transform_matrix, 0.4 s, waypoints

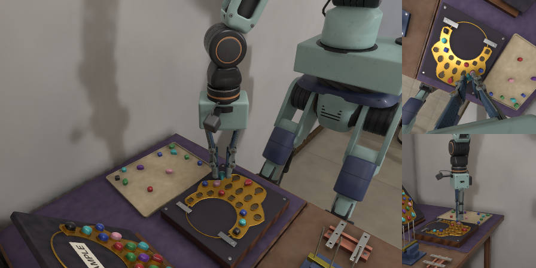R 457 -71 79, 0 0 -100, 65 -76 0, 16. Base. Camera 843 246 494, -60 -59 -54, -69 72 -3
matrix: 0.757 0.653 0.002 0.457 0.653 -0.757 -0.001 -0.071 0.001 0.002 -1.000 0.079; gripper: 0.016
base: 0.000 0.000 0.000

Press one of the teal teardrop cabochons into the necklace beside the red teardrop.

matrix: 0.994 0.112 -0.005 0.422 0.112 -0.994 0.000 -0.005 -0.005 -0.001 -1.000 0.073; gripper: 0.010
